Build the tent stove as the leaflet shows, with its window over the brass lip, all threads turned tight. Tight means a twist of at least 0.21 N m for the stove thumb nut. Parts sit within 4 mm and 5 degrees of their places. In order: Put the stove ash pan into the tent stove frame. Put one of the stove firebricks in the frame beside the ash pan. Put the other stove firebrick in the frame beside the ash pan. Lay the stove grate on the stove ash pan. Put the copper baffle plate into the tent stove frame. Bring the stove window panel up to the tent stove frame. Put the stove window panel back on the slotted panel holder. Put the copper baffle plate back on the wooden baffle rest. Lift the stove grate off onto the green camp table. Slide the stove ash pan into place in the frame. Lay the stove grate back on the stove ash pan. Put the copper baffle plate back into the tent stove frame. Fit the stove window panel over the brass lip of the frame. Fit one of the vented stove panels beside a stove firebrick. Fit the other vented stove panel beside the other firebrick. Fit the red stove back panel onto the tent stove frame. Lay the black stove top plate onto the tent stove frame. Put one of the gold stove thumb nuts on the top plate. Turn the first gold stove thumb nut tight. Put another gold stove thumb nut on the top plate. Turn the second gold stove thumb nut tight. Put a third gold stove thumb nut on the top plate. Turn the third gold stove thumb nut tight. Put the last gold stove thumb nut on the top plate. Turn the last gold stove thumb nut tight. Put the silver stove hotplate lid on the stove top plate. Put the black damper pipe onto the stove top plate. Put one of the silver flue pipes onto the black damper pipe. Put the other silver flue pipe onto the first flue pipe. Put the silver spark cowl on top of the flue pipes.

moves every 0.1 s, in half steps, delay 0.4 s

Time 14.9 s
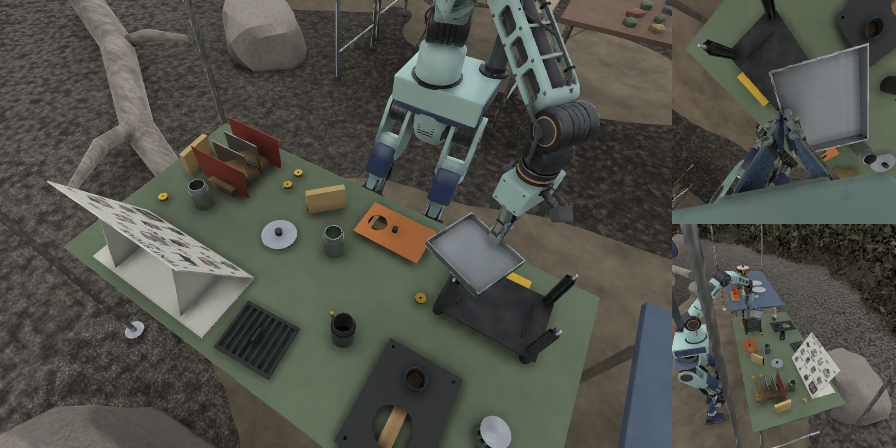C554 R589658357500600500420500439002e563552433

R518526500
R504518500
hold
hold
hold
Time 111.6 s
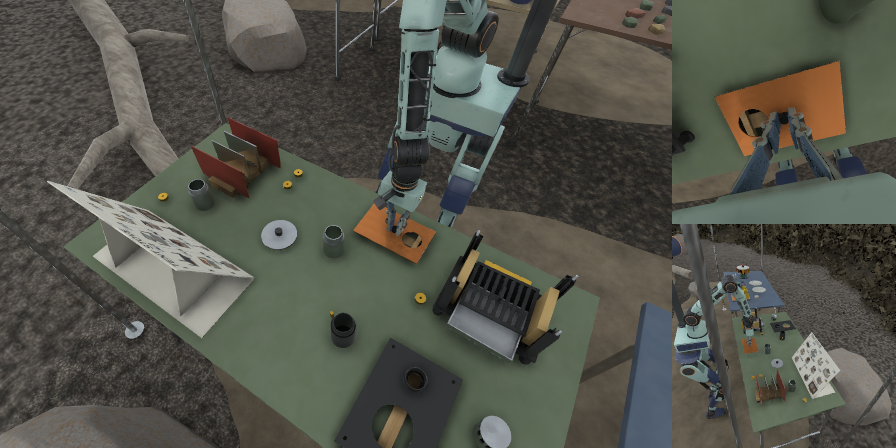C554 R542707398500600500416500554015e543557433

hold
hold
R500496500
R500482500
R500464500
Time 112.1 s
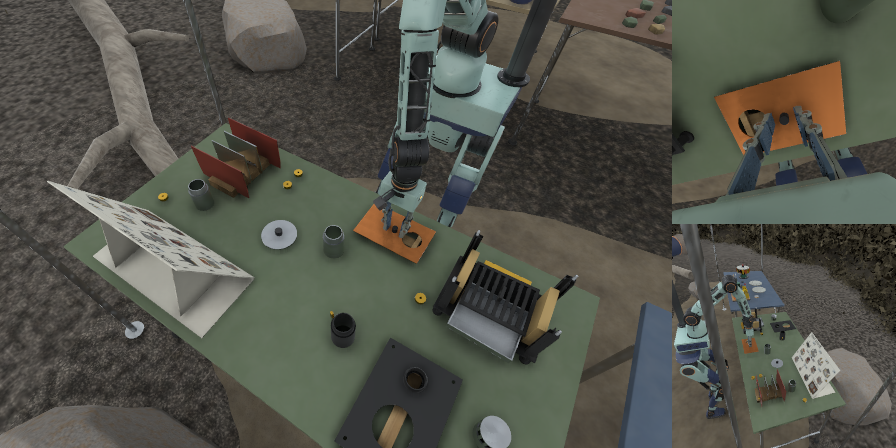C554 R542708398500600500416500554036e543557433

R505444496
R514428487e508458545
R531422471e519462537
R547422452
R565422437
R571424429501498498500
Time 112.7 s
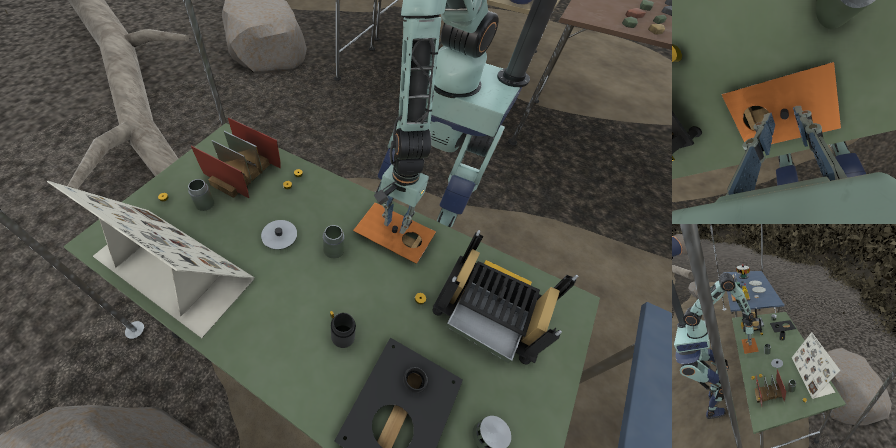C554 R542700398500600500416500554036e545552438

R573424425
R573426425
R576434422500498500500
R579454422
R584490417
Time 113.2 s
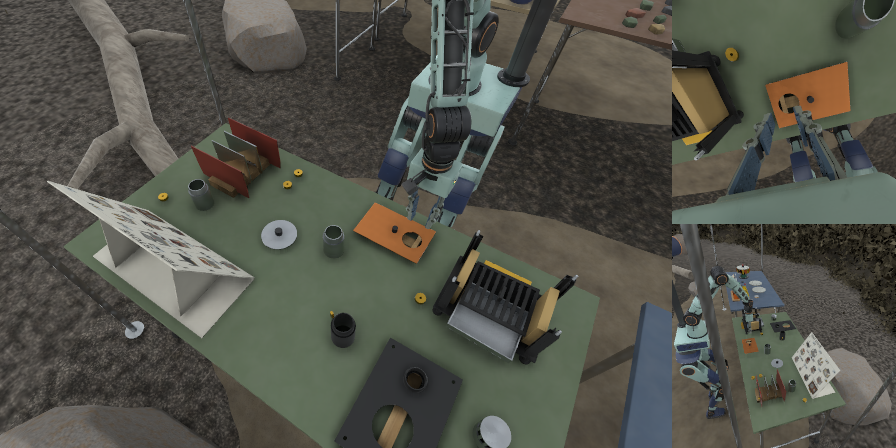C554 R556679385500600500416500554036e553543443

R583526415e522550423
R579552417498498499500e523564417
R573560425e529566423
R563558436e531562435
R549548449497500501500e529552449
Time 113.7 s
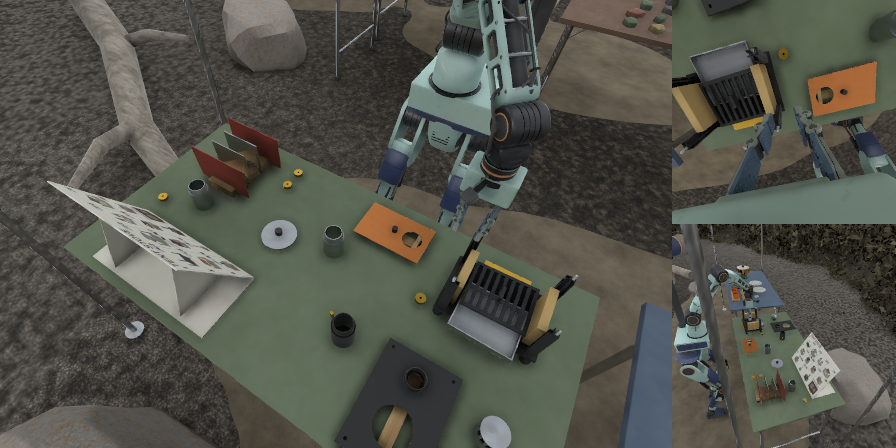C554 R577665364500600500415500553036e563545434

R535536464
R521524477
R508512489
R502502496
hold
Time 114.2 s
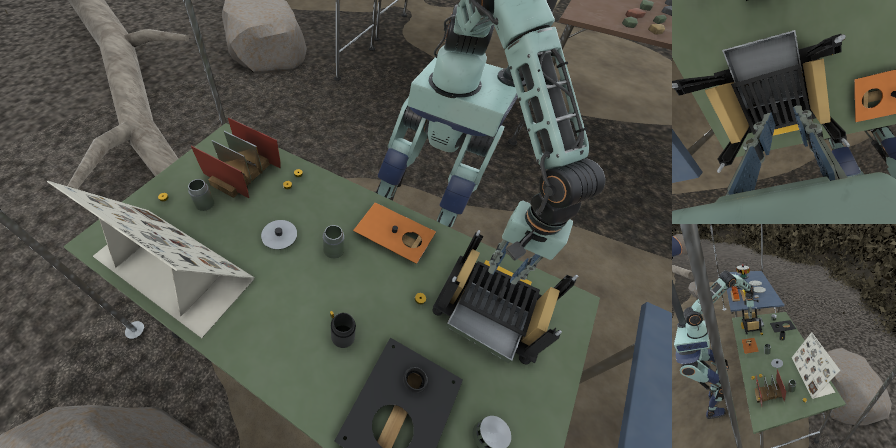C554 R596679345500600501415499552036e571562415

hold
hold
R500516500
R500532500500498500500
R500548500
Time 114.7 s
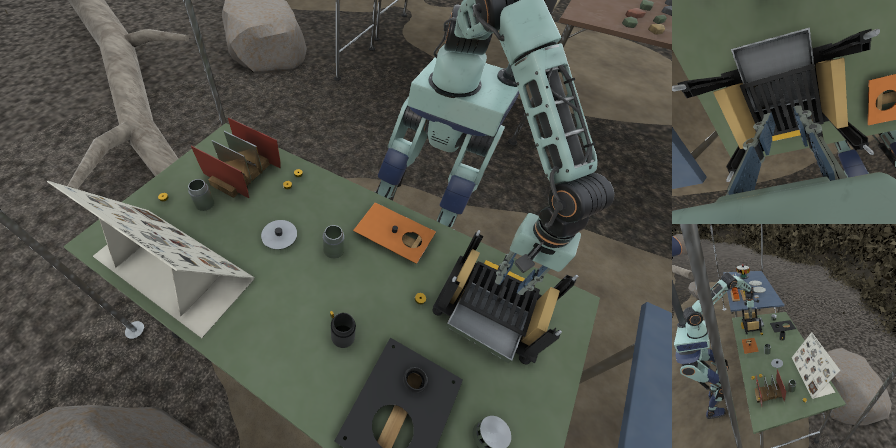C554 R599682342500600500415500552036e573566412

R500552500
R500546500
R499534502
R500518500
hold
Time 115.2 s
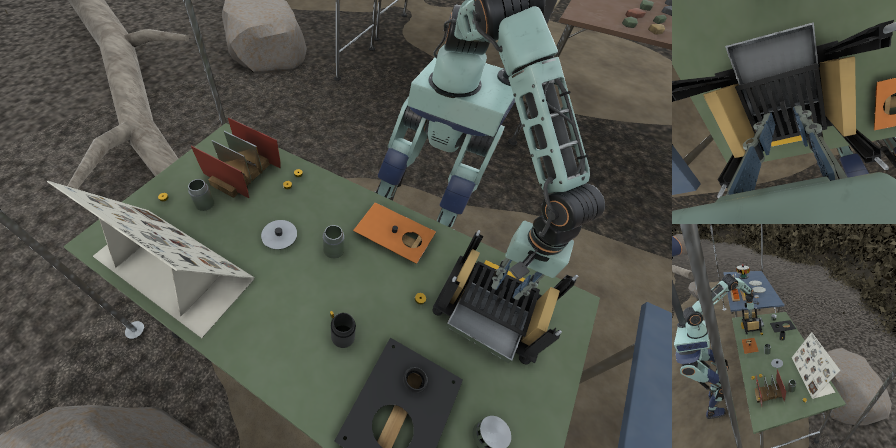C554 R599689342500600500414500552036e573569410

hold
hold
R498500499500500500464
hold
hold
hold
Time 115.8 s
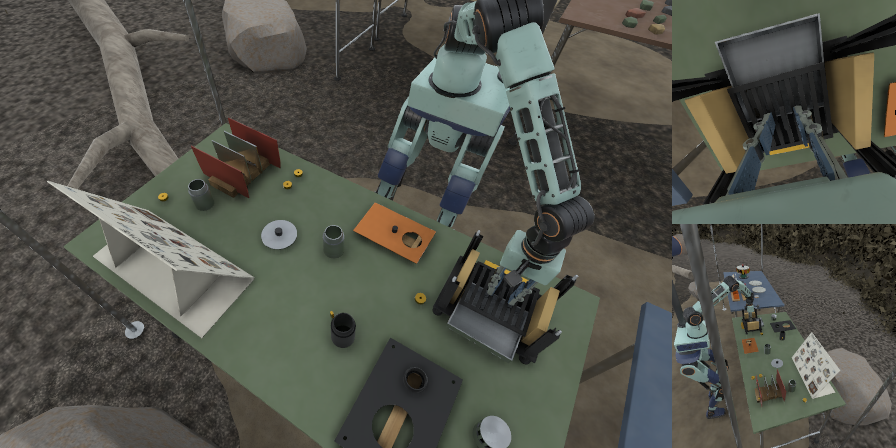C554 R599695342500600500414500552036e574573408

hold
hold
hold
hold
R500490500
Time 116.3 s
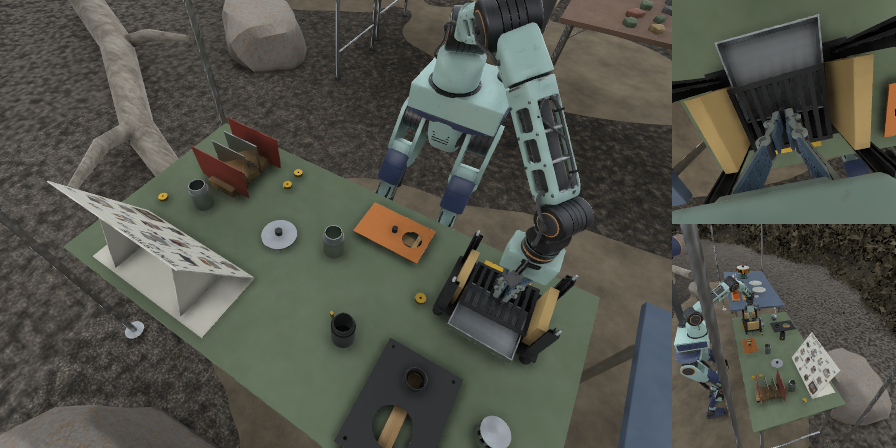C554 R598695342500600500414500552008e574573408

R500474500
R500450500
R500430500
R500416500
R502410501e492460528
R499410502
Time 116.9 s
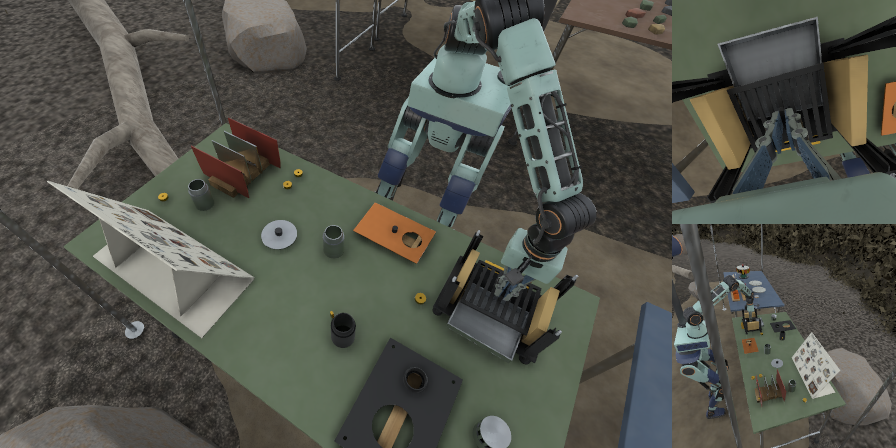C554 R598692342500600500414500552007e574572408

R497412501
R480422503
R452438509
R417462517
R393484523
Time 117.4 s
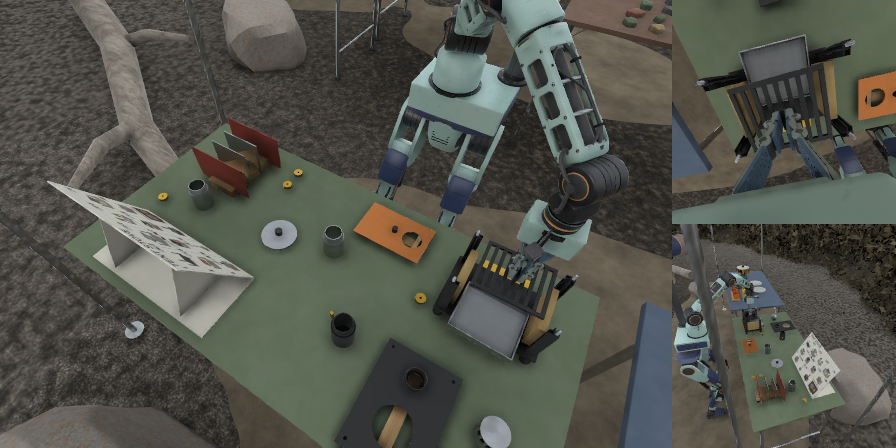C554 R598670342500600500414500552007e573561415

R381496526500502500500
R378500527
R378500527e443498531
R375502528e444502530
R382518527500502500500
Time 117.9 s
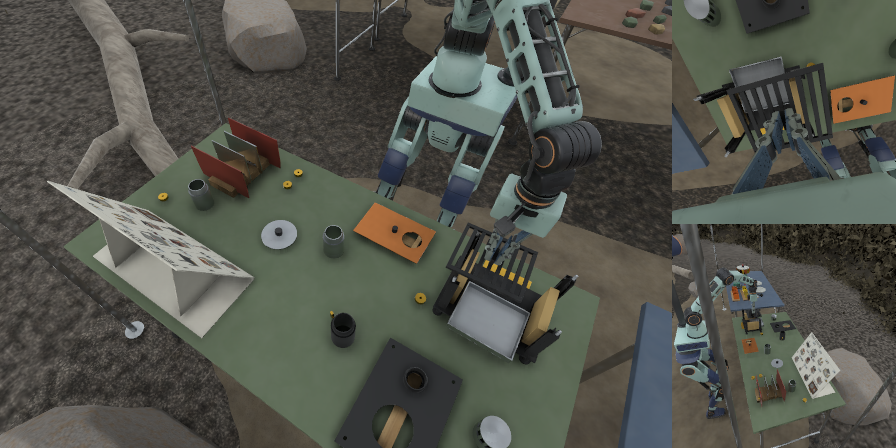C554 R579659346500600500414500552007e566553424

R396542523
R408570520
R426594516
R442604512499502502500
R450604510
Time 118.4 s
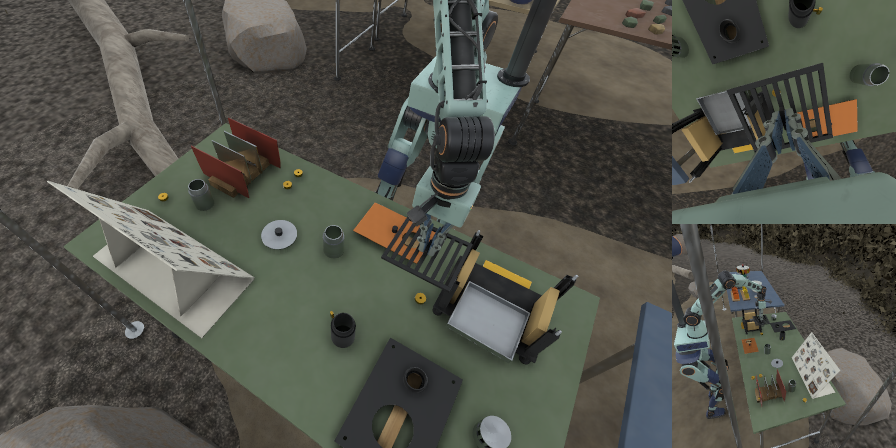C554 R547662353500600499415501553007e551553432

R457594509500502500500
R469580507e468554483
R482558504
R495540502
R497522501
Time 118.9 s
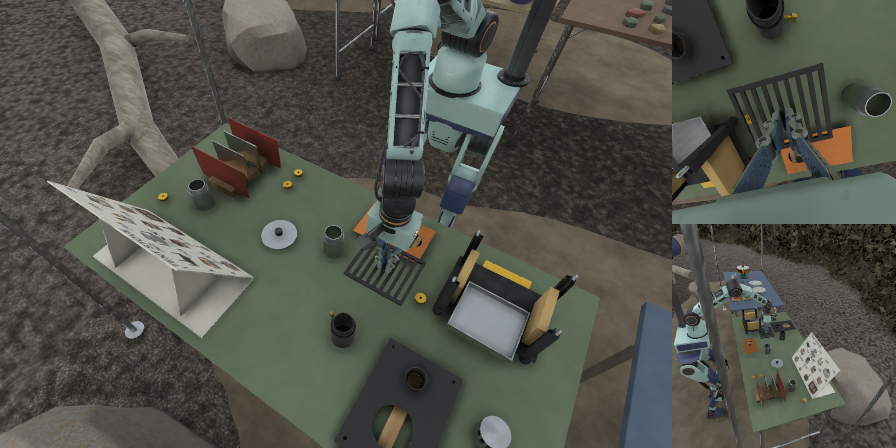C554 R528689357500600500416500554007e540565427

hold
R502498501
hold
hold
hold
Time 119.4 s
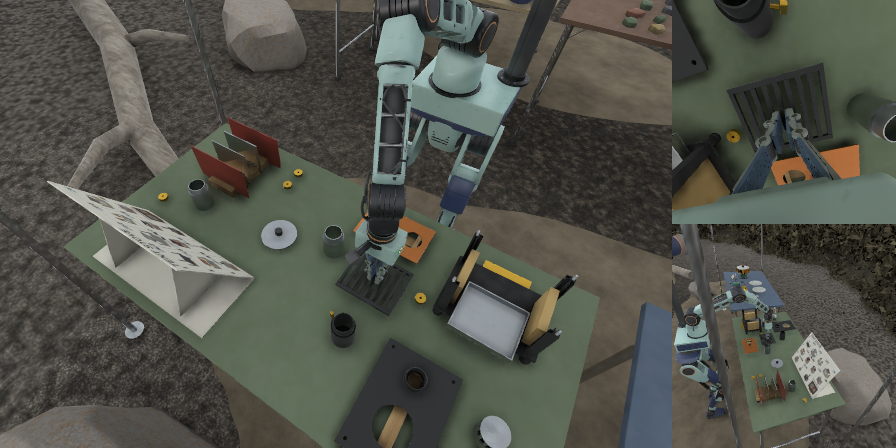C554 R525702357500600500416500554007e535575424

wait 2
R498508499
R498520499501500498500
R500524500
R500520500
R500516500
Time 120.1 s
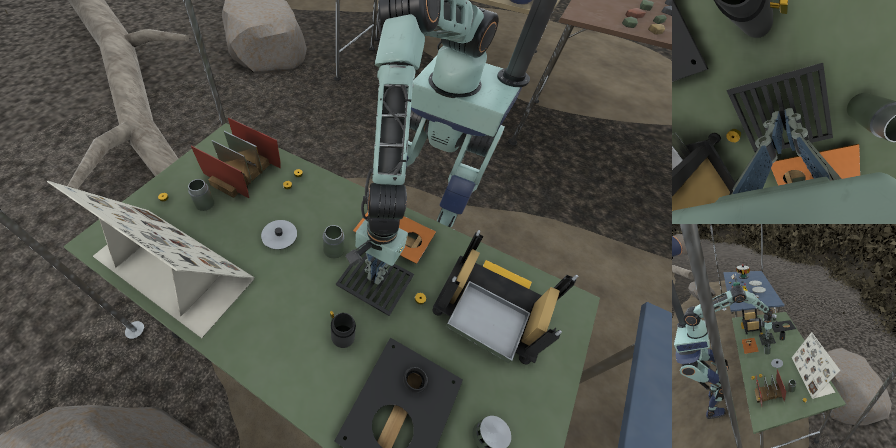C554 R525702357500600500416500554007e535575424

R500514500
R500508500
hold
hold
R499500502502500501522
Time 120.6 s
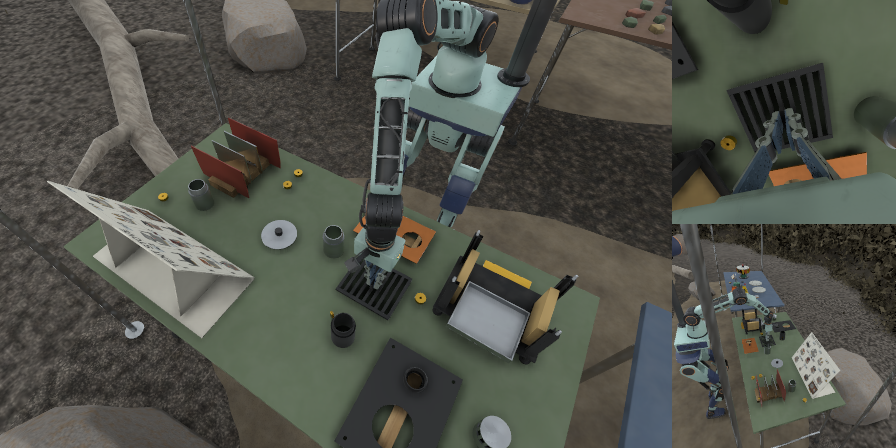C554 R525709357501600500416500554007e534580422

hold
hold
hold
hold
hold
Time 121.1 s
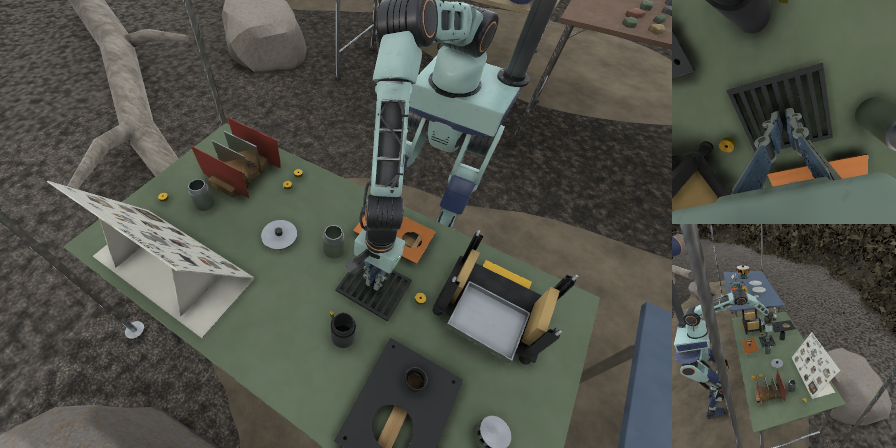C554 R524709357500600501416500554014e535581421

R500492500
R500476500
R503454499
R508436497
R523426494500492500500
R546422490500478500500
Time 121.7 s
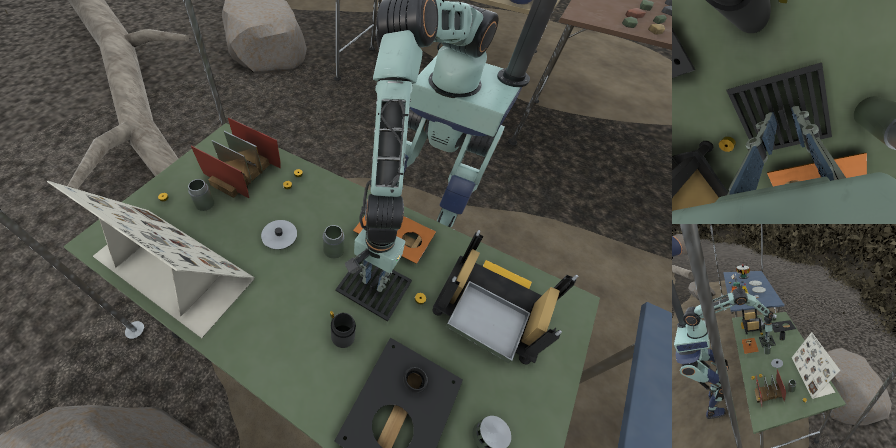C554 R524708357500600501416500554030e535580421

R570424487501464498500
R585426483501452498500
R593426481498444499500e527464509
R596426480498442499500
R591430482500442500500
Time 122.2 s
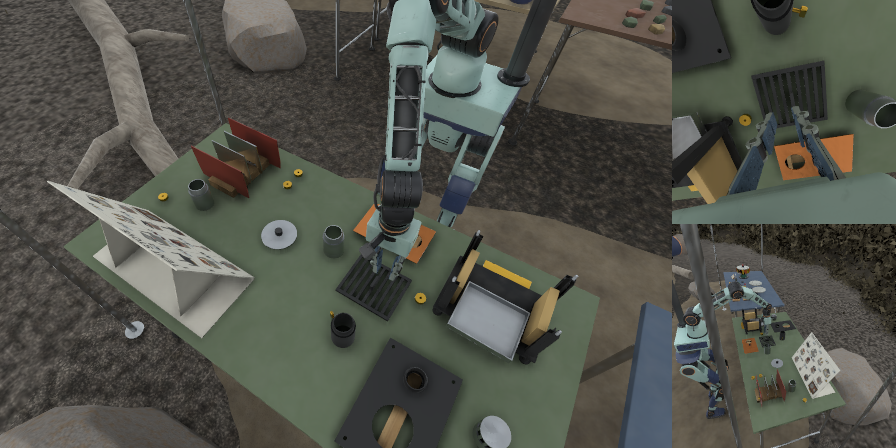C554 R532690356500600500410500544030e539569425

R589436481500440500500
R586448482500438500500
R581464483501438498500
R581496483501440498500
R579536482498444499500
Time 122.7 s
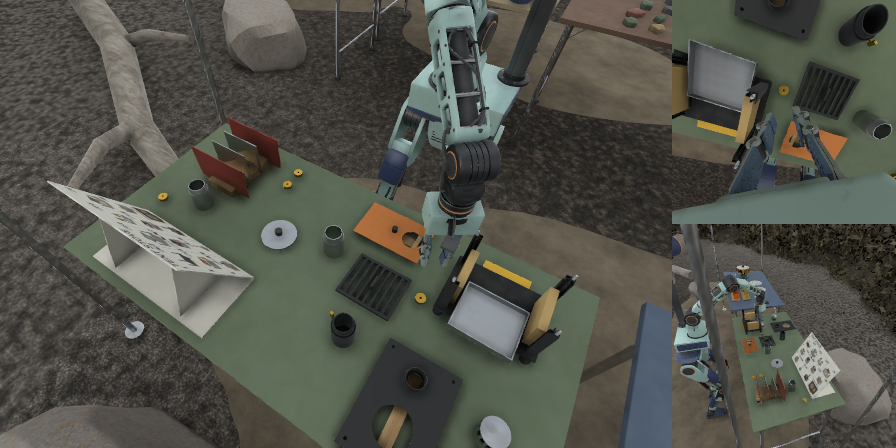C554 R557670351500600500400500493030e547559428

R581564483498446499500e514546455
R581576483500448500500e517554450
R574572484500456500500
R564562486498466499500
R548548491498476499500
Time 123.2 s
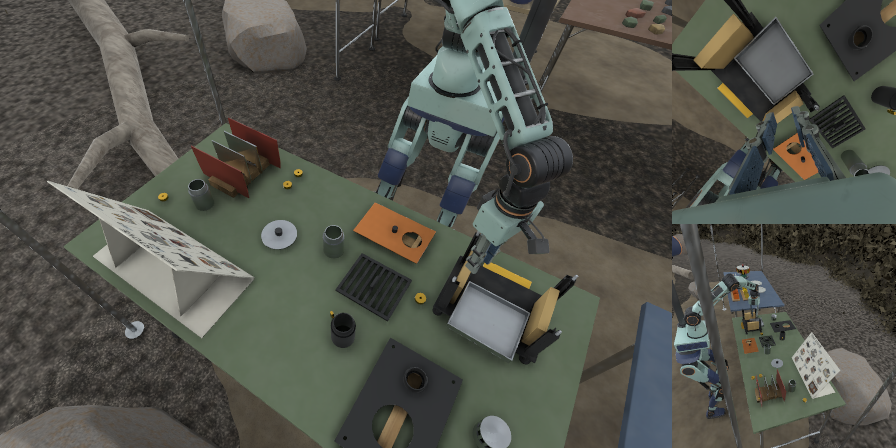C554 R579669346500600500419500441030e554560423

R532532494498484499500
R518518496498492499500
hold
hold
R500500500500500500500
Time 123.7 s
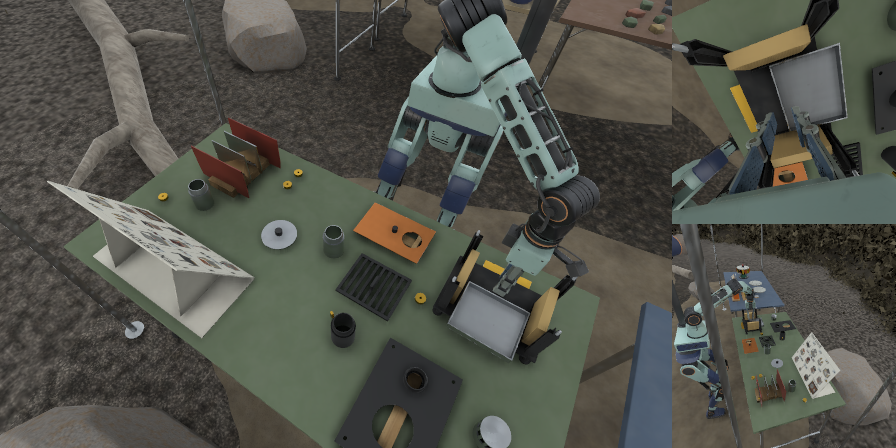C554 R596686343499600500444500417030e560573411

R500500500
hold
hold
R500514500
R503532499500502500500
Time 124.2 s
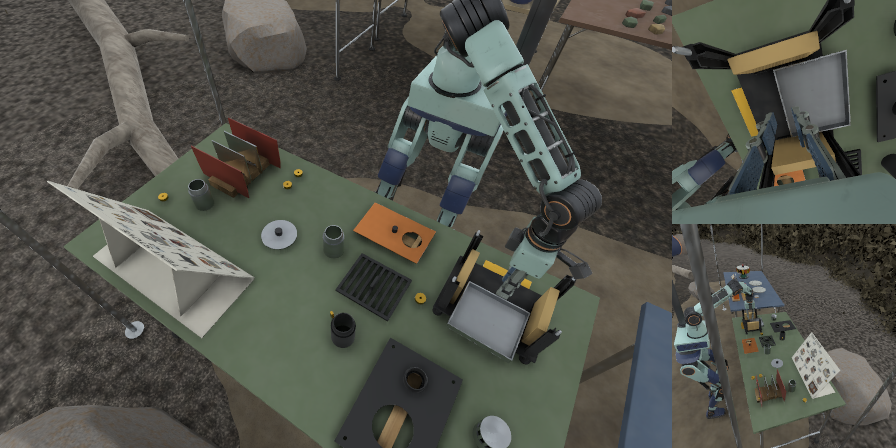C554 R598687343500600500446499416030e561575410

R503548499
R502556501
R500550500
R498536499
R500518500
hold
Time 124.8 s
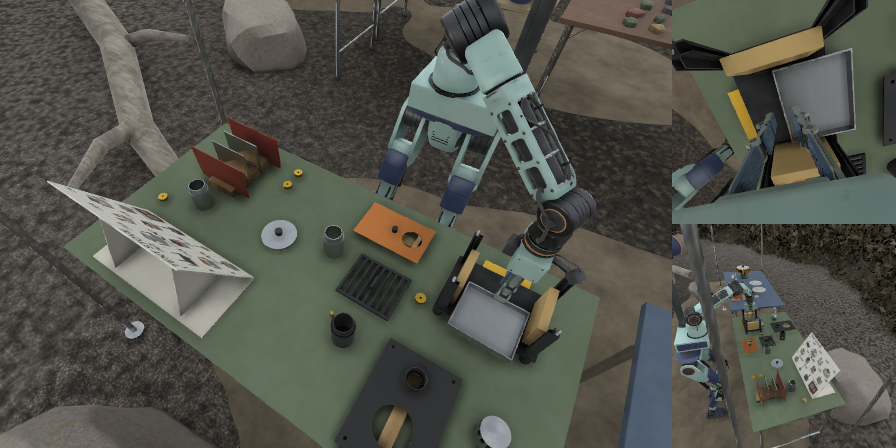C554 R598693342500600500445500416030e562578408

hold
hold
R500500500500500500470
hold
hold
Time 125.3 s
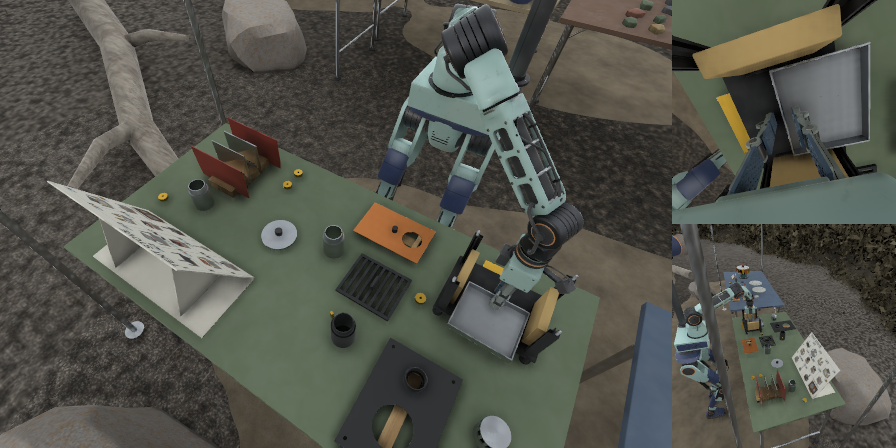C554 R598702343500600500445500416030e562582406

hold
hold
hold
R503500506
R510500516
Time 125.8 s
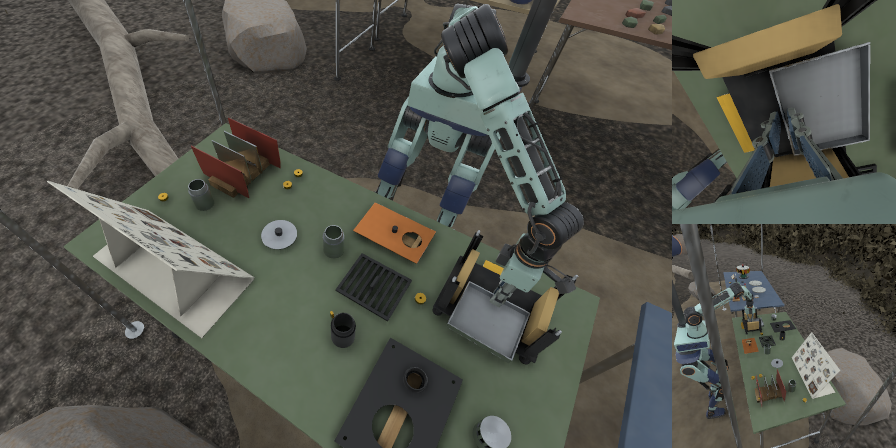C554 R598702343500600500445499416008e562582406

R517500524e497492505
R519500528
R519498528501498498500
R519498528
R517500527
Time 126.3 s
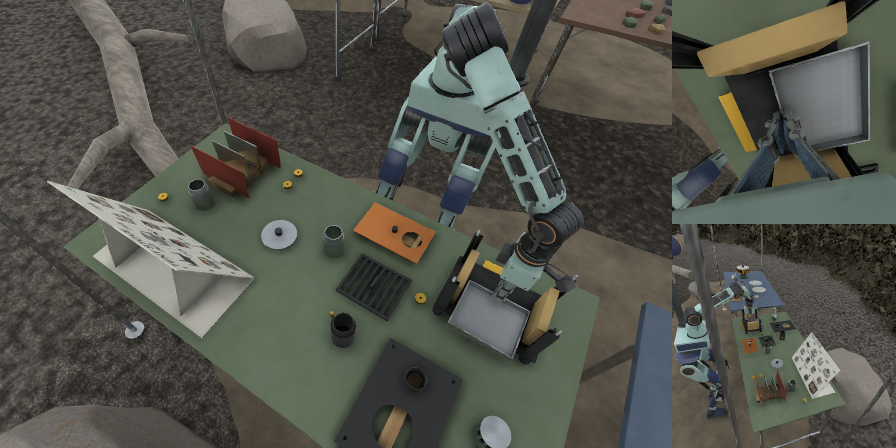C554 R599702344500600500445499416002e563581406

R515500523
R511500517
hold
hold
hold
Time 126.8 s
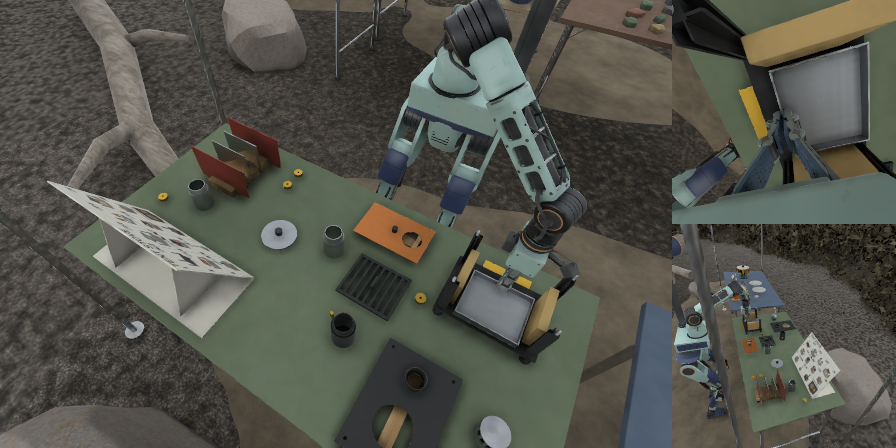C554 R604702352500600500446500416002e563578408

hold
hold
R500500500500500500530
hold
hold
hold
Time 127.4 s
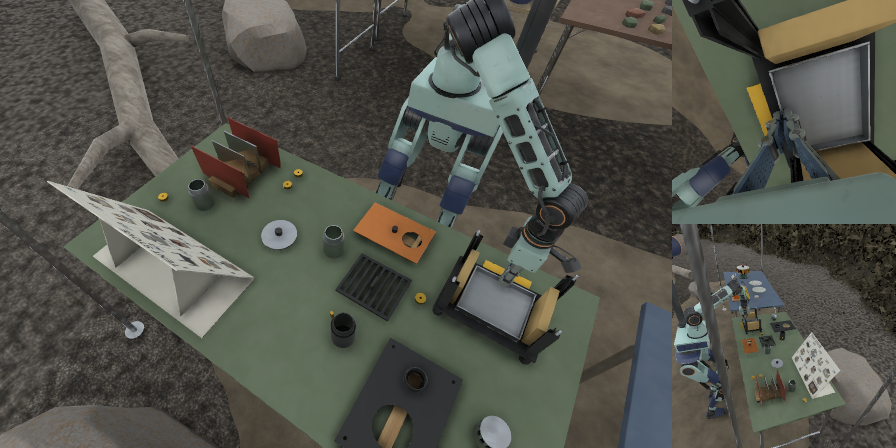C554 R605702354500600500446500416002e564577408

hold
hold
R500490500
R500474500
R496454500
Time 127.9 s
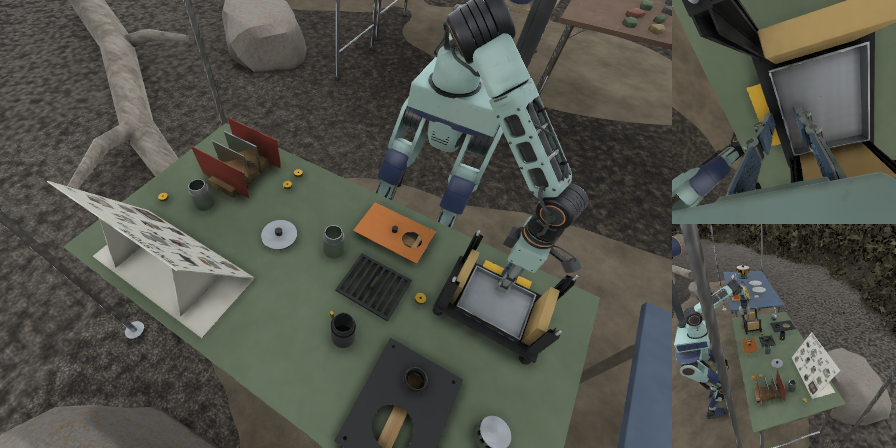C554 R605702354500600500446500416036e564577408

R490434502
R470422502500508500500
R444422503500526500500
R419424503502544501500
R404428507503554499500e462454552
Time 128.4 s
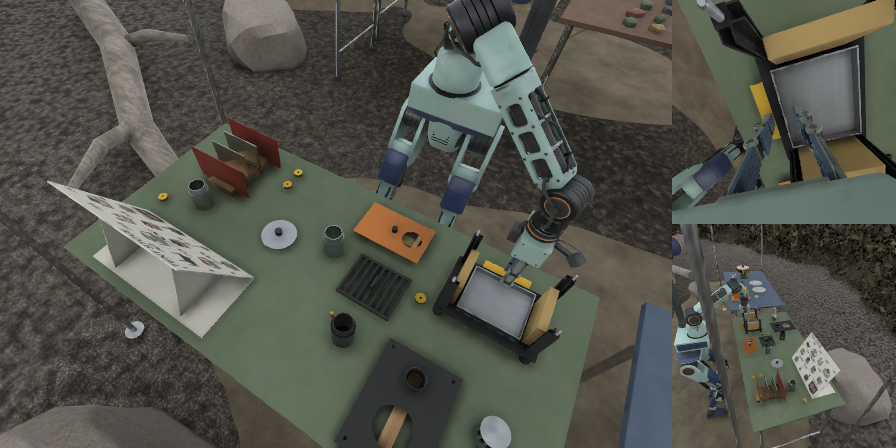C554 R605694354500600500446500416036e563573410

R395444506503562499500e463464549
R389468505502570501500e470476541
R390500504502574501500
R389532505502572501500
R385554505502572501500
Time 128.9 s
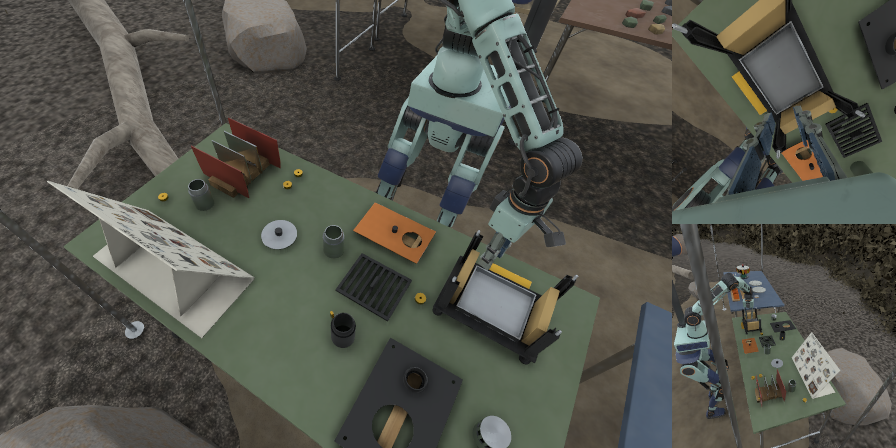C554 R586674355500600500421500439036e556560422

R387560504499572502500
R391560506499566502500
R393558505500560500500
R401552505500552500500
R417544504499540502500e466536496
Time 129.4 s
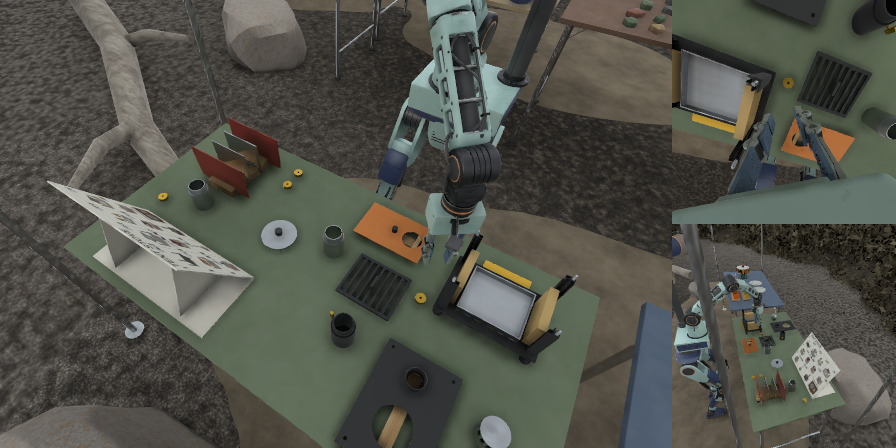C554 R555679356501600500400501503036e548559428

R437534503499526502500
R459522501499516502500
R477512501499508502500
R491506500
R497502501
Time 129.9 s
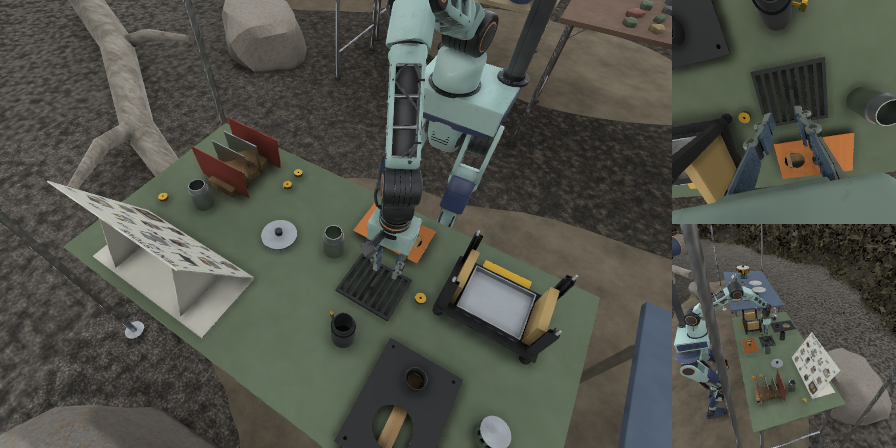C554 R529693358501600500413501549036e538568426

hold
hold
hold
R501514498502500501500
R501532498
R500548500
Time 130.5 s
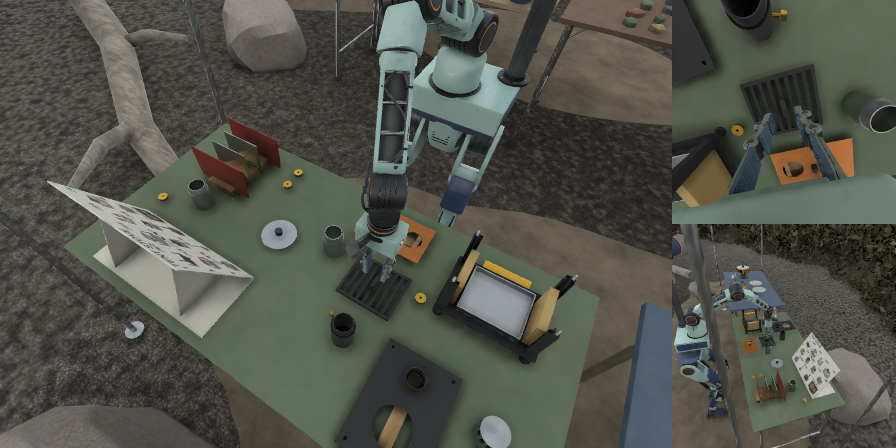C554 R525696358500600499416500554036e536571426

R500552500
R500546500
R500536500
R500518500
hold
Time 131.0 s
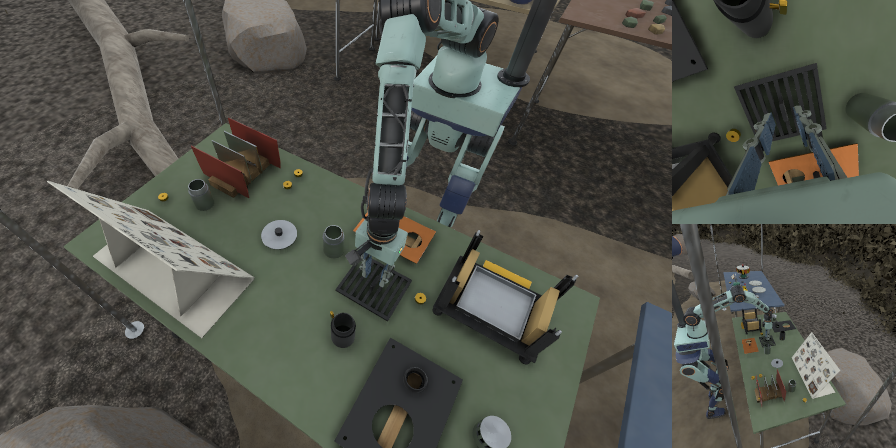C554 R525703358500600500416500554036e536575423

hold
hold
R500500500500502500464
hold
R500500500500500500500
hold
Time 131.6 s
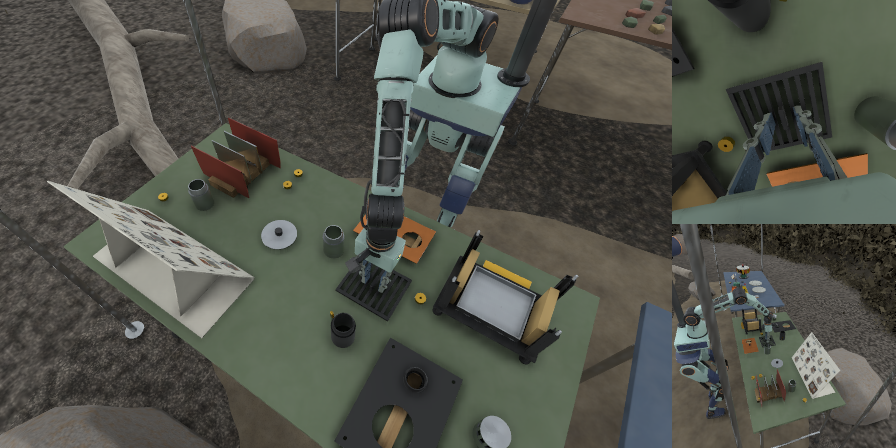C554 R525709358500600500416500554036e535580421

hold
R500500500
R500498500
R500484500
R503464499
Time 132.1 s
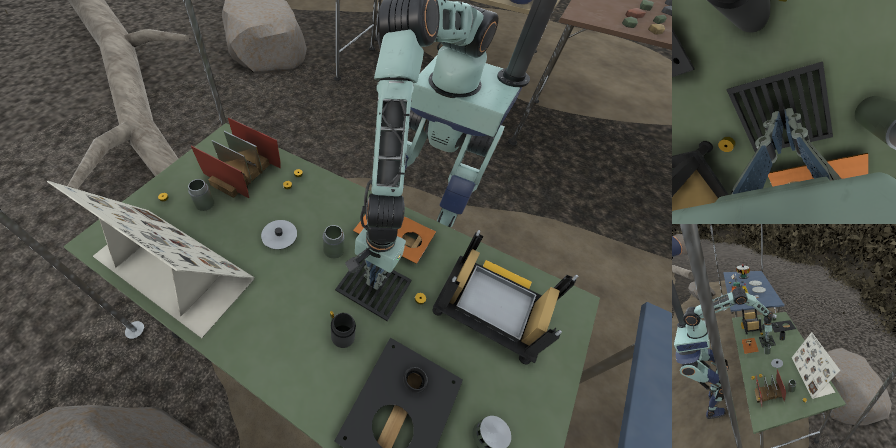C554 R525709358500600500416500554008e535580421

R509438496
R516418495
R527402491
R540392489e526442525
R549386487
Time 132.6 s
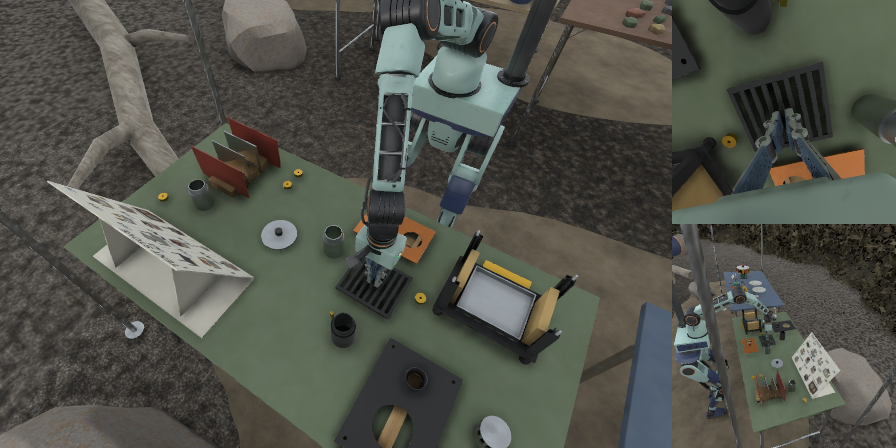C554 R525705358500600500416500554007e536578422

R551388488
R560394484
R573406481
R592434476
R610464471
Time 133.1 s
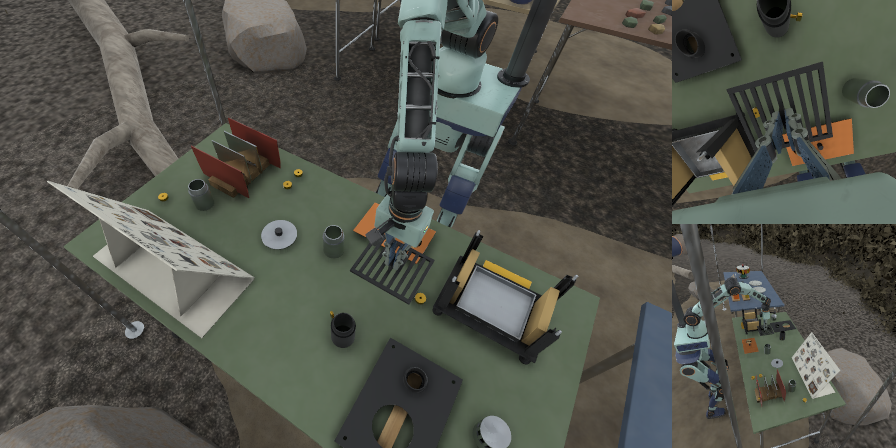C554 R535678355500600500416500554007e542562428

R619486470
R619494471e543506468
R619498471500500500500
R617500471
R614508471
